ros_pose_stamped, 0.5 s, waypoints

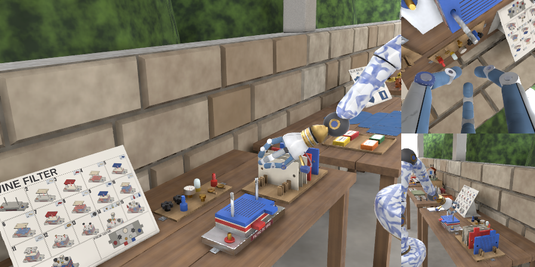R 518 285 191, 80 32 -51, 34 47 82, 25, tips 0 -21 147, 18 10 147, -18 10 147. Base. Camera -88 1308 630, 62 -73 -28, -77 -64 -5
pose: {position: {x: 0.5175, y: 0.2852, z: 0.1906}, orientation: {x: 0.370, y: 0.786, z: 0.361, w: 0.339}}
gripper: {position: 0.0253}
thumb: {thumb_x: 0.0000, thumb_y: -0.0207, thumb_z: 0.1465}
index: {index_x: 0.0180, index_y: 0.0101, index_z: 0.1466}
middle: {middle_x: -0.0178, middle_y: 0.0102, middle_z: 0.1465}
base: {forward: 0.0000, left: 0.0000, turn_left: 0.000}

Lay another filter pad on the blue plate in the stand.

pose: {position: {x: 0.5544, y: 0.2094, z: 0.2073}, orientation: {x: 0.217, y: 0.934, z: 0.204, w: 0.199}}
gripper: {position: 0.0250}
thumb: {thumb_x: 0.0000, thumb_y: -0.0206, thumb_z: 0.1465}
index: {index_x: 0.0176, index_y: 0.0104, index_z: 0.1468}
middle: {middle_x: -0.0180, middle_y: 0.0102, middle_z: 0.1465}
base: {forward: 0.0000, left: 0.0001, turn_left: 0.000}
